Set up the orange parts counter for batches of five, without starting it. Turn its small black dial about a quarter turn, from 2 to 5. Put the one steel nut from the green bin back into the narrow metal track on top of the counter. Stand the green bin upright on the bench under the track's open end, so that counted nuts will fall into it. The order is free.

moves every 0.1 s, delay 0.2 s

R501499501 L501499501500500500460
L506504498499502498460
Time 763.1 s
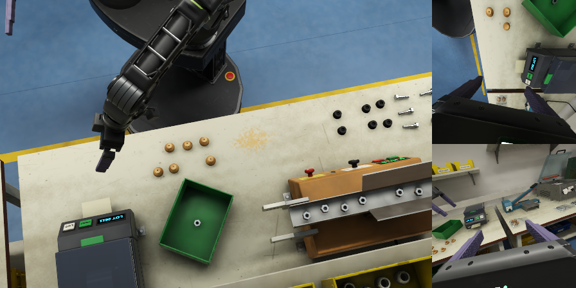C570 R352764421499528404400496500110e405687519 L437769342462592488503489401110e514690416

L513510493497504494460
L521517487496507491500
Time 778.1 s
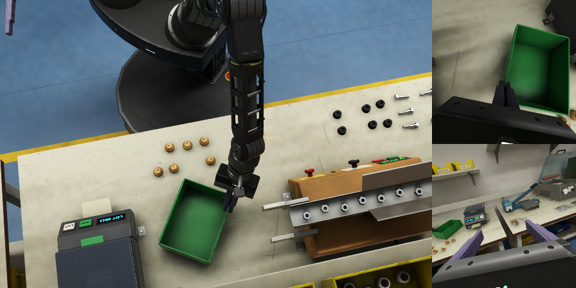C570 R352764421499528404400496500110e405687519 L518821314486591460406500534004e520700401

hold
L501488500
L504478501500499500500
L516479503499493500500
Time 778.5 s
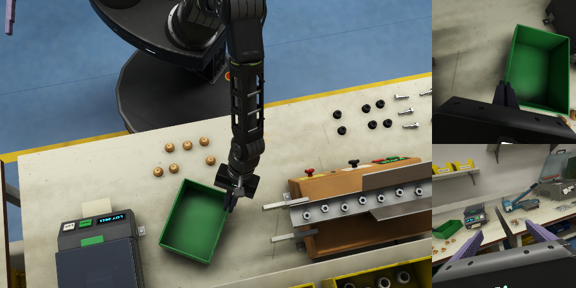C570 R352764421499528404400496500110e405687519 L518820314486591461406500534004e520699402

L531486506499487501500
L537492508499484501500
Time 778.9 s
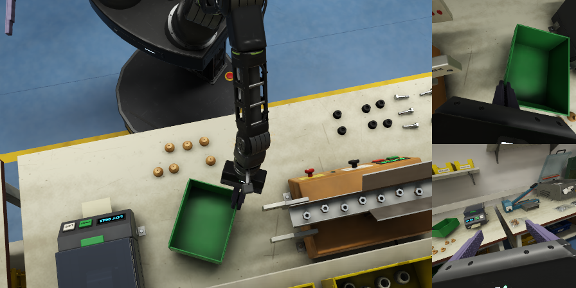C570 R352764421499528404400496500110e405687519 L530814316493591459402501517004e521696407

L538499506499484500500
L538500506499483500500
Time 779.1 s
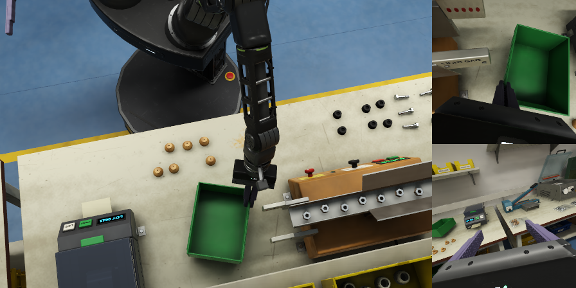C570 R352764421499528404400496500110e405687519 L539813317498591459400500505004e521696407

L537501505499484500500
L532504503499489500500
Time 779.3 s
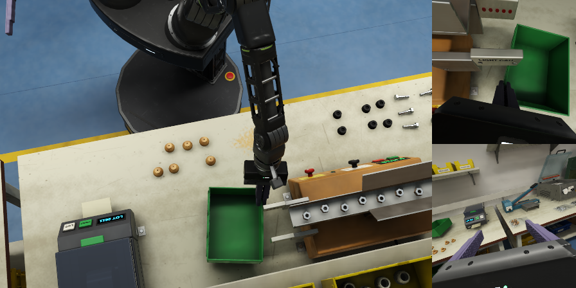C570 R352764421499528404400496500110e405687519 L545814318502591458400500495004e521697406

L525506501499493500500
L514504501
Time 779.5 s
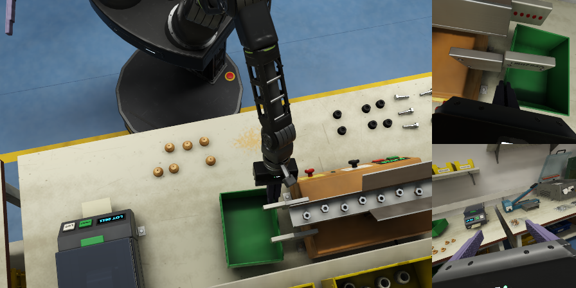C570 R352764421499528404400496500110e405687519 L555815318508591459402501482004e522698404

hold
hold
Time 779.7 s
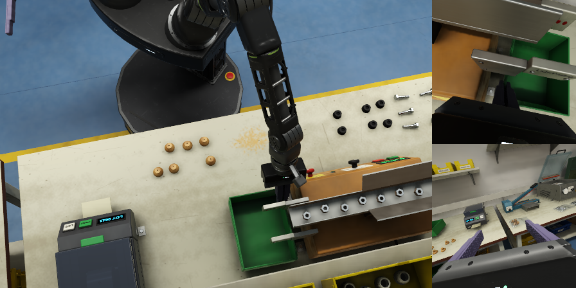C570 R352764421499528404400496500110e405687519 L558817318509591459402501479004e523699403

L499497501499500501500
hold
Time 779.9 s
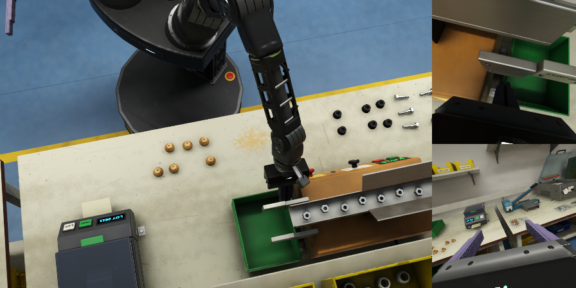C570 R352764421499528404400496500110e405687519 L558817318509591459402501479004e523699403

hold
hold
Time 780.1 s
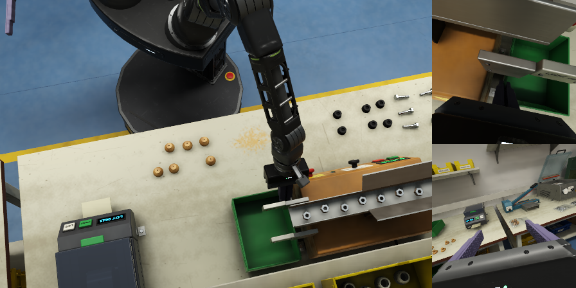C570 R352764421499528404400496500110e405687519 L558817318509591459402500479004e523699403

hold
L499498500
L498498500
hold
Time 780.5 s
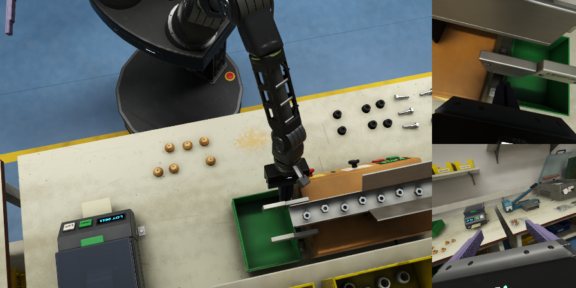C570 R352764421499528404400496500110e405687519 L558817318509591459402500479004e523699403

hold
hold
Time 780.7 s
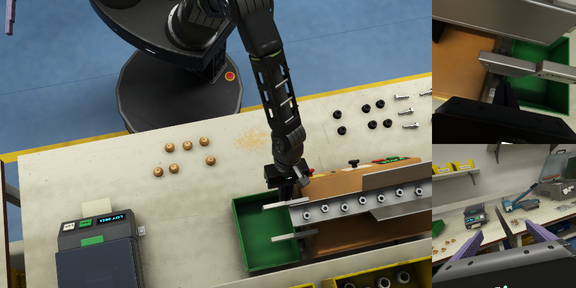C570 R352764421499528404400496500110e405687519 L558817318509591459402500479004e523699403

L500502501
L501506501498499501500
L501508501
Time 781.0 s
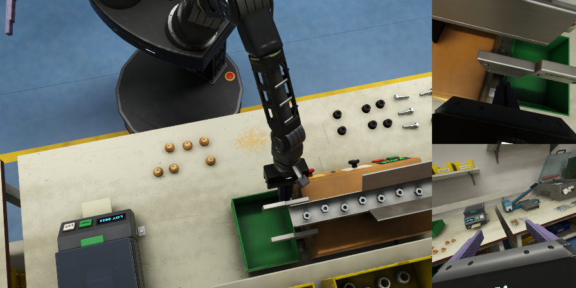C570 R352764421499528404400496500110e405687519 L558817318509591459402500479004e523700403

L502508502
hold
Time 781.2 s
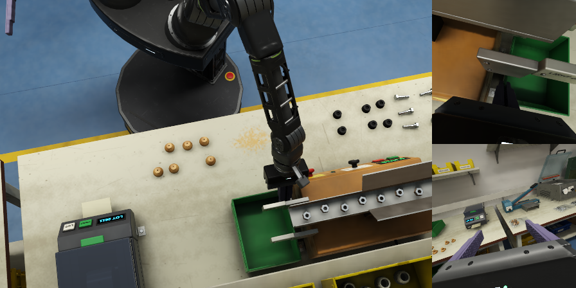C570 R352764421499528404400496500110e405687519 L558819318509590458402500478004e524700402

hold
hold
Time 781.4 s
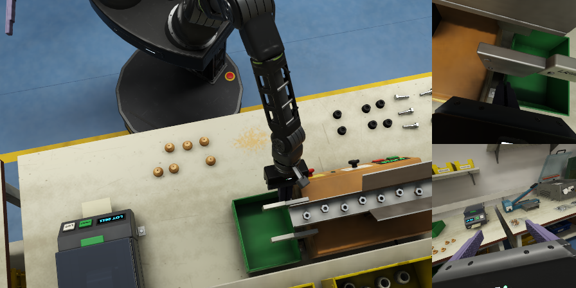C570 R352764421499528404400496500110e405687519 L559821318509590458402500478004e524701401

hold
L499499500500500500518
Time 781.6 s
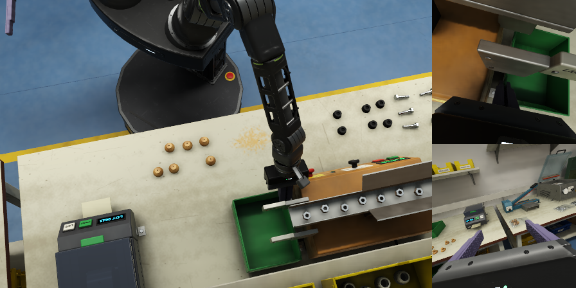C570 R352764421499528404400496500110e405687519 L559821318509590458402500479004e524701401

hold
hold
hold
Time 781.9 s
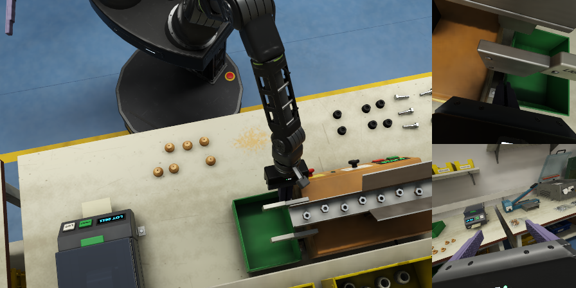C570 R352764421499528404400496500110e405687519 L559821318509591459402500479004e524701401

hold
hold
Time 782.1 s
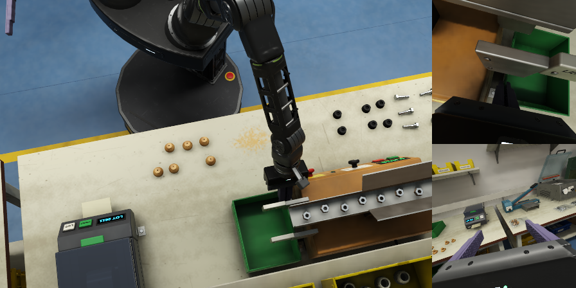C570 R352764421499528404400496500110e405687519 L559821318509591458402500478017e524701401

L500497502
L499487507
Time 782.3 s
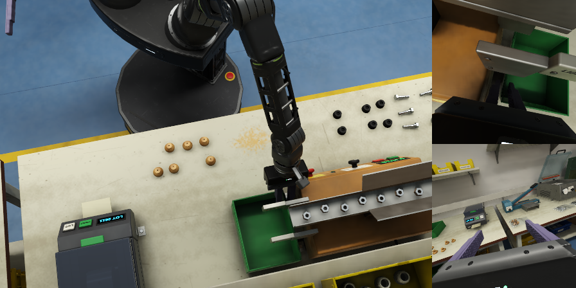C570 R352764421499528404400496500110e405687519 L559821318509590458402500478022e524701401

L497475513500500501528
L498469523500498505500
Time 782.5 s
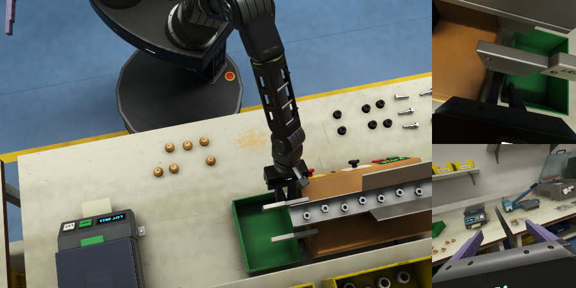C570 R352764421499528404400496500110e405687519 L558818319509590458402500479022e524700403

L500470530499496510500
L502480532499494514500
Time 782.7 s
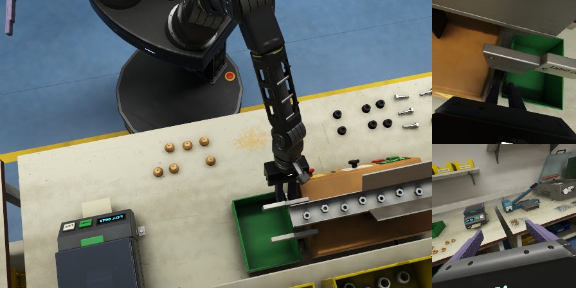C570 R352764421499528404400496500110e405687519 L558812324507591458403497477022e524696410

L504490530500493517500
L506496529500493518500
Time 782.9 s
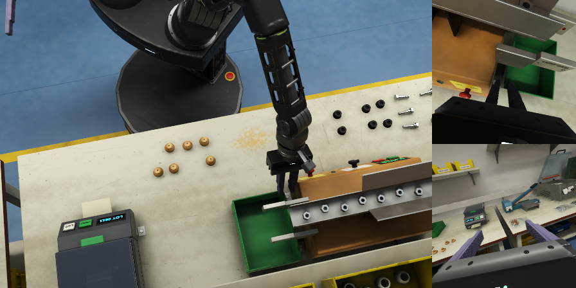C570 R352764421499528404400496500110e405687519 L558807329501591458404490475024e527693418

L508496529499493517500
L506496527498493517500
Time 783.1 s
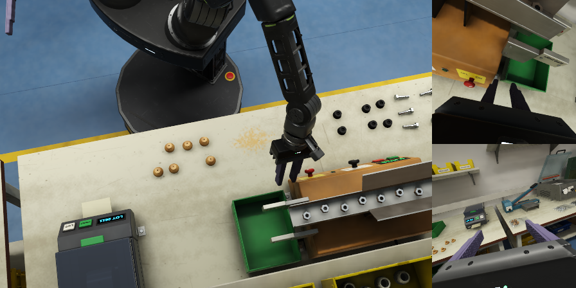C570 R352764421499528404400496500110e405687519 L560806337489590458409474468047e528693420

L505496526498493517500
L505497525499492517500
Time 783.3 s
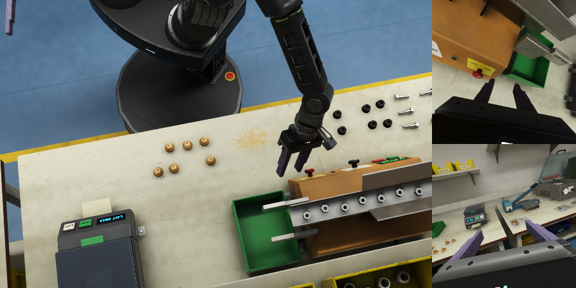C570 R352764421499528404400496500110e405687519 L561805343480587456415462464050e529693420

L506497523499492517500
L507497519498491516500
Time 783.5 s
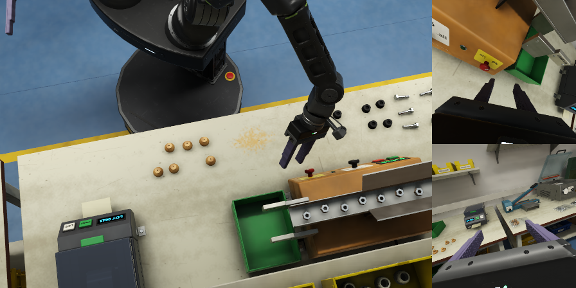C570 R352764421499528404400496500110e405687519 L563805348472584454423451459050e530694420

L508497517498490516500
L508498515498490515500
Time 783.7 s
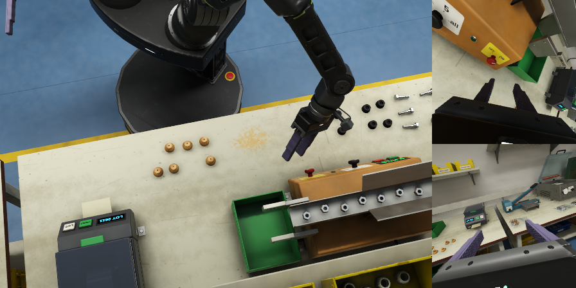C570 R352764421499528404400496500110e405687519 L564804352465580451432442455050e532695417

L509498513498490515500
L509499511498489514500
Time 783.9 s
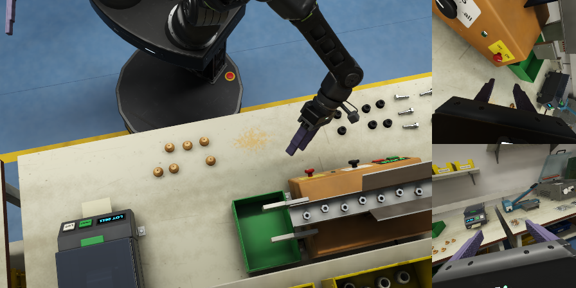C570 R352764421499528404400496500110e405687519 L567803356460575447443434450050e534698414

L509499510498488514500e515511495
L509499509498488514500e517510501
